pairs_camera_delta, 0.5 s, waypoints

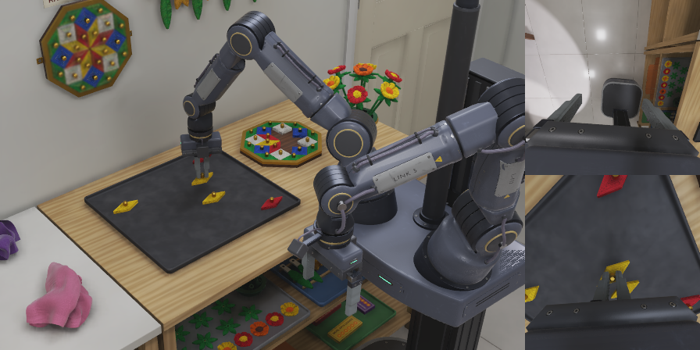R -173 -6 2058, -1 84 55, 98 -10 17, 11. L 124 213 1330, 0 83 55, -59 -45 67, 110. Base. Camera 1189, 0 -83 -55

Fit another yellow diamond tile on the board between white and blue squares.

R: position x=+82 y=-64 z=+45 rotation rx=+0.5 ry=-18.1 rz=-12.4 grip=-4 | L: position x=+0 y=+0 z=+0 rotation rx=+0.0 ry=-0.1 rz=+0.1
